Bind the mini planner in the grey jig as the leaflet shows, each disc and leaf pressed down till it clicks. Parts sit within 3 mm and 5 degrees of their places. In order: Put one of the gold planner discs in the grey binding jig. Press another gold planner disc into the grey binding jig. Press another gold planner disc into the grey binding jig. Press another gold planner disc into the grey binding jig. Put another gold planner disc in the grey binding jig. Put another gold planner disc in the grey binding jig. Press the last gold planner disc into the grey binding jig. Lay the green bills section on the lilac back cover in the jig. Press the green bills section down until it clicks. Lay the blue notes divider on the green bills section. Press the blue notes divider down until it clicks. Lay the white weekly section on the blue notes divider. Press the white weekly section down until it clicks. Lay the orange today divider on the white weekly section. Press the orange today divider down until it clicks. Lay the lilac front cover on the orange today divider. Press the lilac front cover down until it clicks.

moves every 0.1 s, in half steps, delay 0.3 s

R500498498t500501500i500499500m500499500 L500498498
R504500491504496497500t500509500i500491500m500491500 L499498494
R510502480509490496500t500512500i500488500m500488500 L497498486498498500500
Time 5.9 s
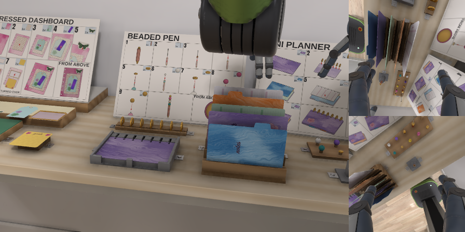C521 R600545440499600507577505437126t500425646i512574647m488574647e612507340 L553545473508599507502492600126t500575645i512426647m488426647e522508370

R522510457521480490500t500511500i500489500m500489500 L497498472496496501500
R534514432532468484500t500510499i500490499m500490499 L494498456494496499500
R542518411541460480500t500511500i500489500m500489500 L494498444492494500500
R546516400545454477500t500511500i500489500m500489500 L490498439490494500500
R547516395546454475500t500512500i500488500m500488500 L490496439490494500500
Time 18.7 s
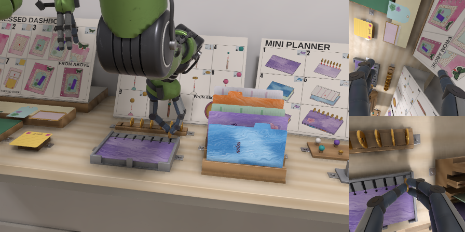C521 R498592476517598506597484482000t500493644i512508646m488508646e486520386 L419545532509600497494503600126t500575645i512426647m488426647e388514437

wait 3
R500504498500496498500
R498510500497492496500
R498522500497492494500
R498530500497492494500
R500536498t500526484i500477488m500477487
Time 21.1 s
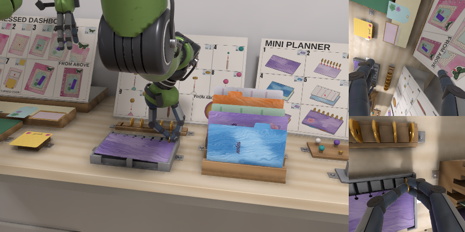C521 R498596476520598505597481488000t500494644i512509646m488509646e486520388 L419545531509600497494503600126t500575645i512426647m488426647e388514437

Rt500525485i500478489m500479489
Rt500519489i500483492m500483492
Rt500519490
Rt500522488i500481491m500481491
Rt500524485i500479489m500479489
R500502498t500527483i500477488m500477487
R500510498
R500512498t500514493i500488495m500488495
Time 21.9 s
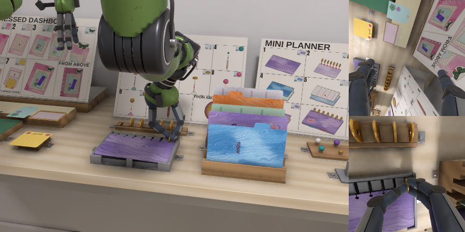C521 R498596476520598505597480488000t500494644i512509646m488509646e486520388 L419545531509600497494503600126t500575645i512426647m488426647e388514437

Rt500499500i500499500m500500501
Rt500498500i500501500m500502500
Rt500497500i500503500m500503500
Rt500497500i500503500m500503499
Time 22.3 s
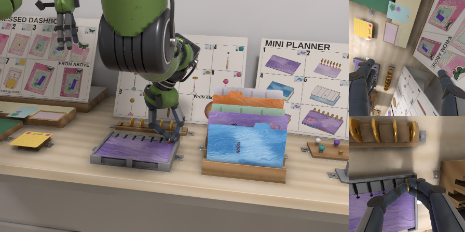C521 R498597476520598505597481488000t500494644i512509646m488509646e486519388 L419545531509600497494503600126t500575645i512426647m488426647e388514437

Ri500503500m500503500
Rt500496501m500502500
R501502496t500496501i500501500
R499498496t500495502
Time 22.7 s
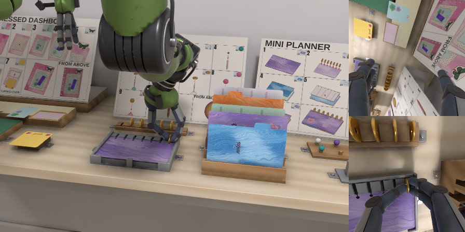C521 R498598476520598505597481488003t500492643i512513647m488512646e486519388 L419545531509600497494503600126t500575645i512426647m488426647e388514437

R500492498
R491478506t500495502
R479462518
R460454538m500501500
R440460560502502502500
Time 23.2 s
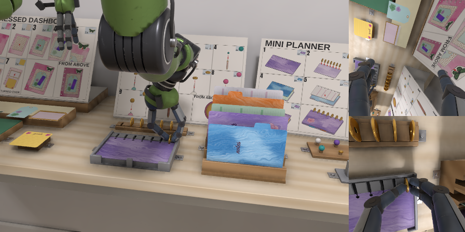C521 R498597476520598505597481488007t500489644i512514647m488513646e486519388 L419545531509600497494503600126t500575645i512426647m488426647e388514437

R422474580503504504500
R408488595t500499500
R401496600501504504500
R397500603501506506500
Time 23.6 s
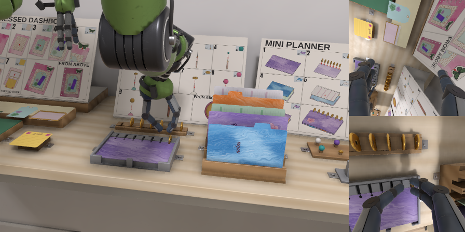C521 R493592481520598505597481487011t500486645i512514647m488514647e485519391 L419545531509600497494503600126t500575645i512426647m488426647e388514437

R409500590t500499501
R430498570503504504500
R455498543503502504500
hold
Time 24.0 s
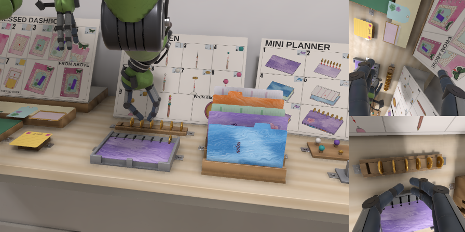C521 R478591497519598505597482485012t500485645i512514647m488514647e482513407 L419545532509600497494503600126t500575645i512426647m488426647e388514437

R491498506
hold
hold
hold
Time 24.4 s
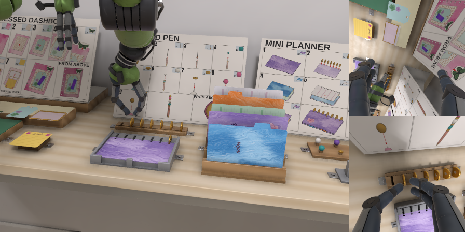C521 R468591507517598505597484483013t500484646i512514647m488514647e479507418 L419545532509600497494503600126t500575645i512426647m488426647e388514437

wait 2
R502502498
R502510498
R502522498
R502530498
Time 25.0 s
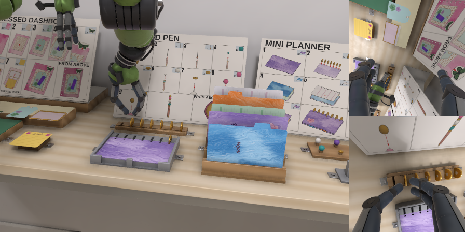C521 R468591507516598506597485483013t500484646i512514647m488514647e479507418 L419545532509600497494503600126t500575645i512426647m488426647e388514437

R502530498
R502524498
hold
hold
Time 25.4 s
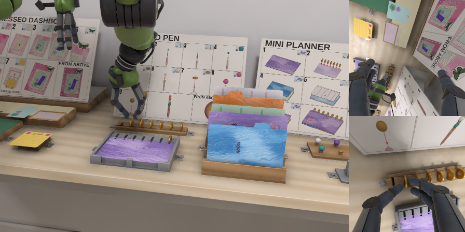C521 R468594507516598506597485483013t500484646i512514647m488514647e479506419 L419545531509600497494503600126t500575645i512426647m488426647e388514437

hold
Rt500505500i500496500m500496500
Rt500506500i500495500m500495500
R502498498500502498500t500506500i500495500m500495500
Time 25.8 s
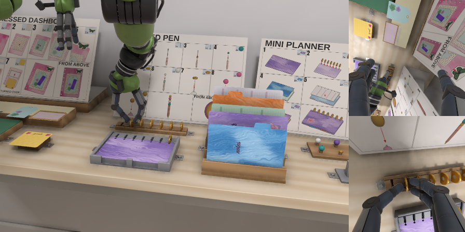C521 R468597507516598506597485483013t500484646i512514647m488514647e479504421 L419545532509600497494503600126t500575645i512426647m488426647e388514437

Rt500506500i500495500m500495500
Rt500506500i500495500m500495500
R499490496t500502499i500499500m500499500
R503480493t500513493i500490495m500491495
